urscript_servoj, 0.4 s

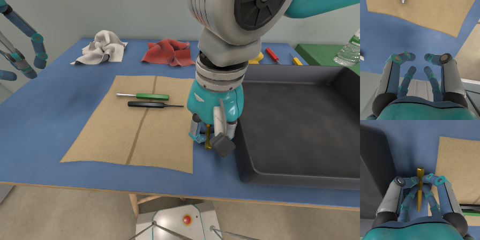R joints 64 31 -84 117 65 -87 69, 294 -92 19, -2 -6 -100, 86 51 -5, 12, tips 0 -12 123, 15 0 123, 0 14 123, -15 0 123. L joints 74 60 -77 115 -95 80 -64, 408 226 123, 0 0 -100, -70 -72 0, 29, tips 0 21 123, 21 0 123, 0 -21 123, -21 0 123. Torso joints 467. Base. Head -9 52. Camera 151 -11 253, 61 -9 -79, -15 -99 0
servoj([1.1187, 0.5459, -1.4696, 2.0448, 1.1325, -1.5174, 1.1991]) # right
rq_move(231) # right
set_thumb([0.000, -0.012, 0.123]) # right
set_index([0.015, 0.000, 0.123]) # right
set_middle([0.000, 0.014, 0.123]) # right
set_ring([-0.015, 0.000, 0.123]) # right
servoj([1.2842, 1.0532, -1.3423, 2.0021, -1.6572, 1.3957, -1.1251]) # left
rq_move(197) # left
set_thumb([0.000, 0.021, 0.123]) # left
set_index([0.021, 0.000, 0.123]) # left
set_middle([0.000, -0.021, 0.123]) # left
set_ring([-0.021, 0.000, 0.123]) # left
set_torso([0.467])
set_base([0.000, 0.000, 0.0000])
set_head([-0.1503, 0.9021])

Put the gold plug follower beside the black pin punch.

servoj([1.1430, 0.5404, -1.4435, 2.0602, 1.1653, -1.5433, 1.2131]) # right
rq_move(255) # right
set_thumb([0.000, 0.005, 0.113]) # right
set_index([-0.010, 0.000, 0.107]) # right
set_middle([0.000, -0.012, 0.107]) # right
set_ring([0.011, 0.000, 0.107]) # right
